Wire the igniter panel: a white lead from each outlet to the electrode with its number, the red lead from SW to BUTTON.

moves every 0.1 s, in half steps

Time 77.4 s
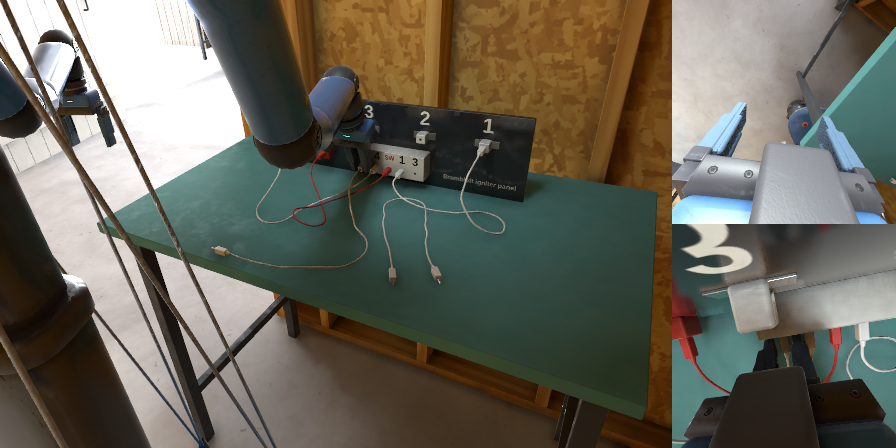C532 R503623516517594529586500450021e473563421 L337605534500600500598500479094e350557456

hold
hold
hold
R501500498
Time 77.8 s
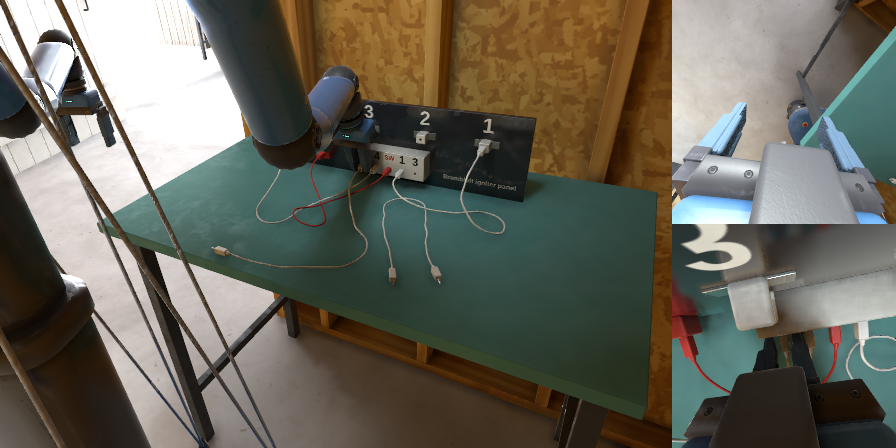C532 R503623515517594529586500450021e473563421 L337605534500600500598500479094e350557456

hold
hold
hold
R498500499501500498478
hold
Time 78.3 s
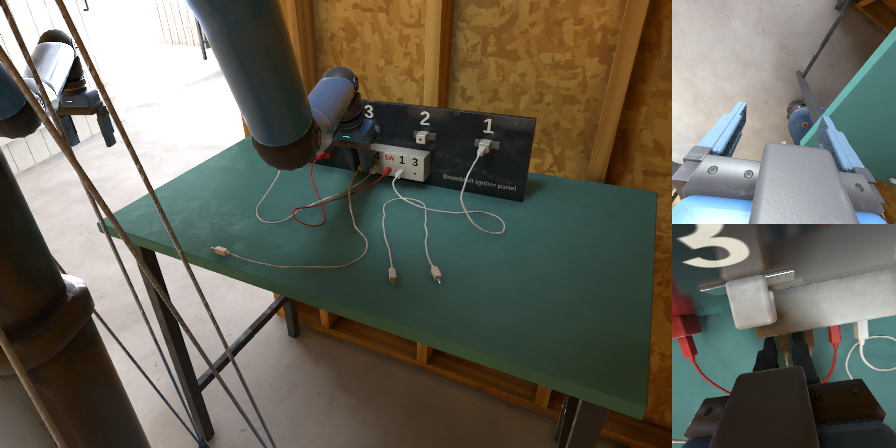C532 R503623515517594529586500450021e473564421 L337605534500600500598500479094e350557456

hold
hold
hold
hold
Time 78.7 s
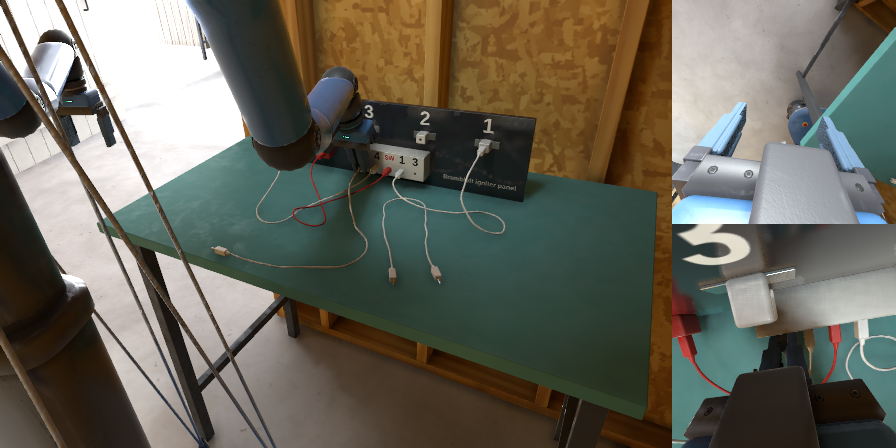C532 R503623515517594529587500450010e473564420 L337605534500600500598500479094e350557456

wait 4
R502498501
hold
hold
R504500505503500499500
R505500511
R513500520504500498500
R518500531
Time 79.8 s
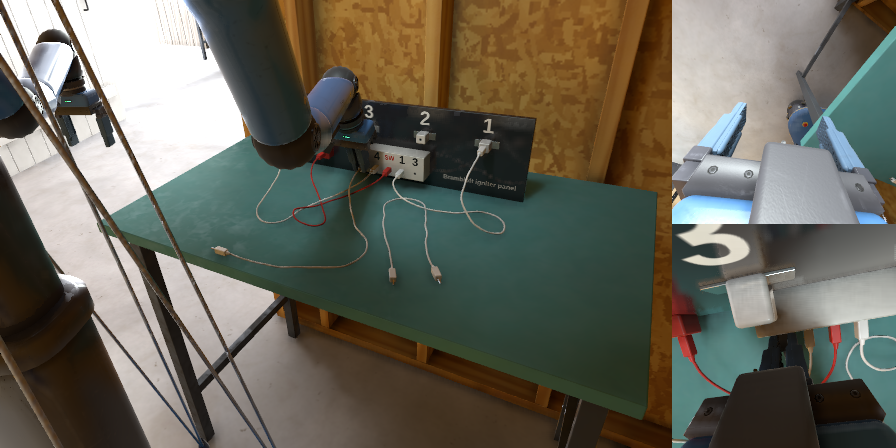C532 R503623515517594529587500450010e473563421 L336604534500600500598500479094e350557456

R519500532
hold
R511500519
R504500505503500499500
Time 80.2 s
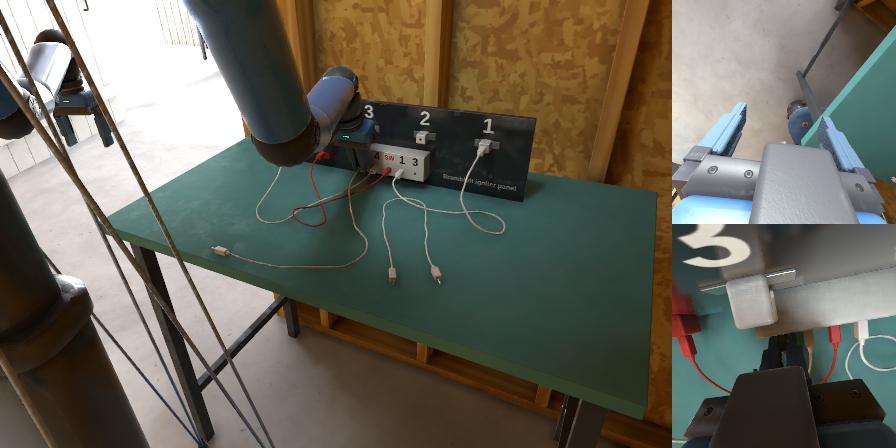C532 R503623515517594529587499450010e474563422 L336604533500600500598500479094e350557456

R500500500
R498500496
hold
R498498499500500500500
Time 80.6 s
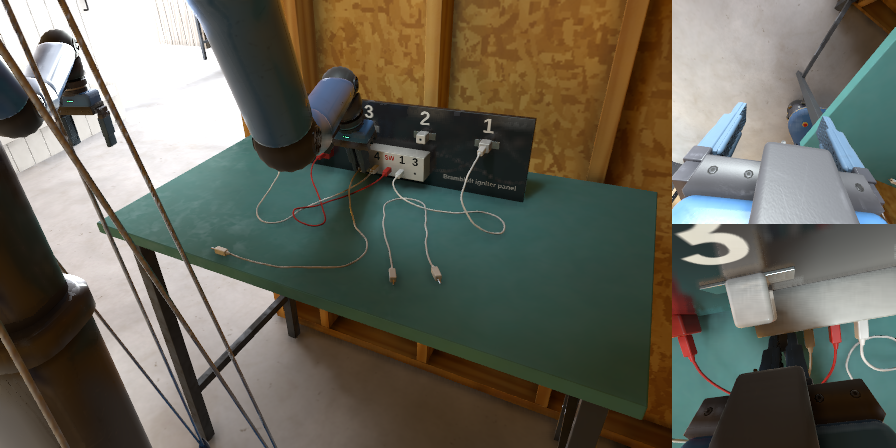C532 R503623515517594530587500450010e473564420 L337605534500600500598500479094e350557456

hold
hold
R498498496500500500511
hold
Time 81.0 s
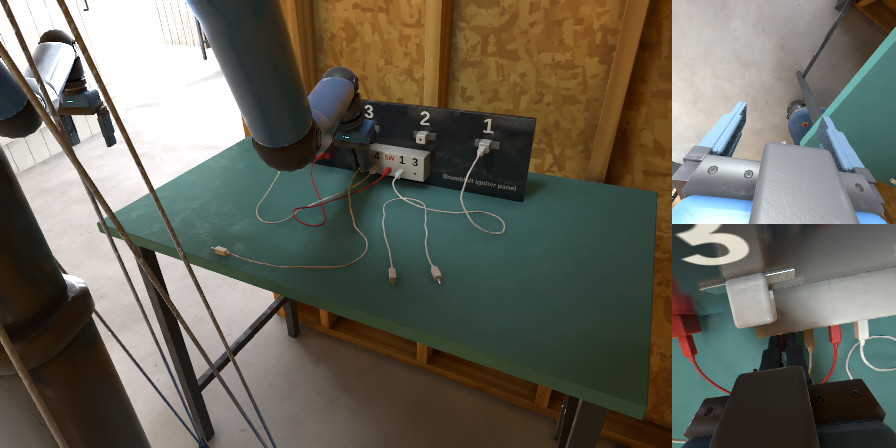C532 R503623515517594530587500450010e473564420 L337605534500600500598500479094e350557456

hold
R498498496
hold
hold
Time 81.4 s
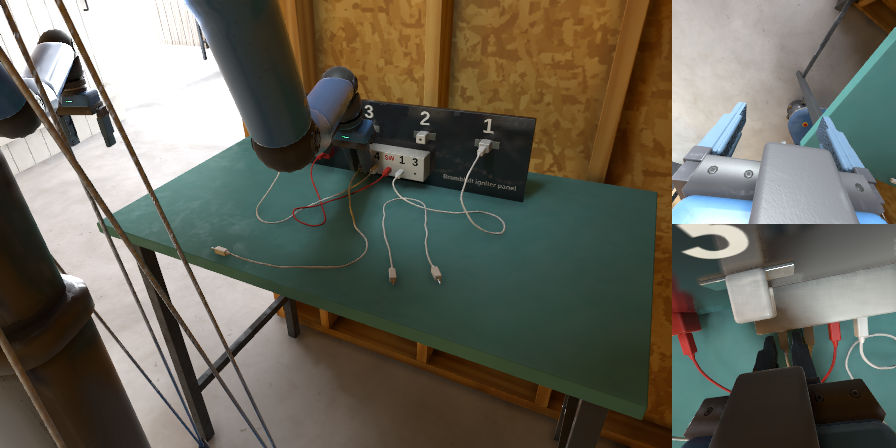C532 R502623514517594530587500450021e473564420 L336605534500600500598500479094e350557456

hold
hold
hold
R499486490500506500500
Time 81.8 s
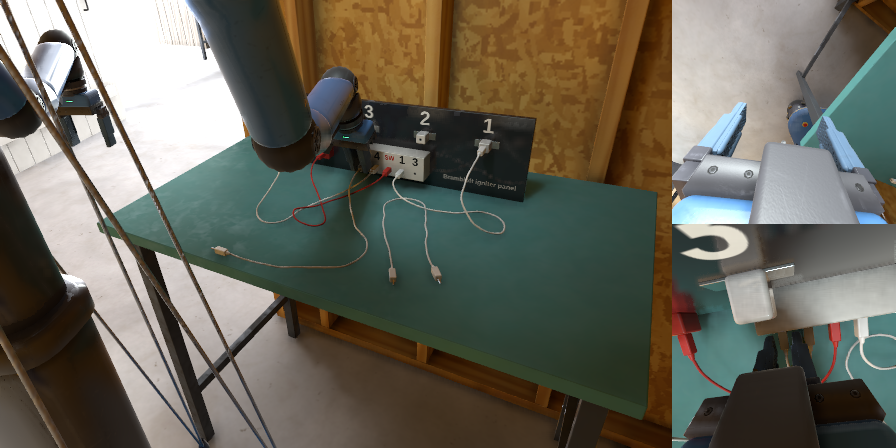C532 R503623515517594529587500450021e473564420 L337605534500600500598500479094e350557456

R500470474500514500500
R510464445500534500500
R521466418500558500500
R530474400500574500500
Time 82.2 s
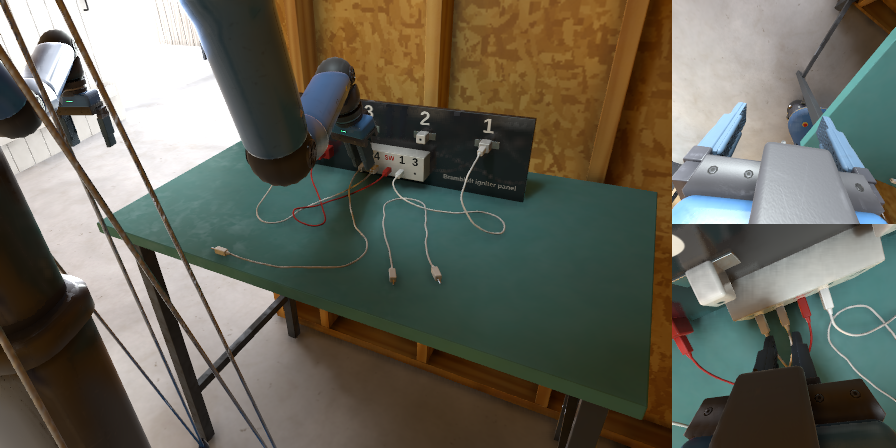C532 R505616504524594524571500429021e471567412 L337605534500600500598500479094e350557456

R536486392500582500500
R537494393500584500500
R537500393498586499500
R537504393497586501500
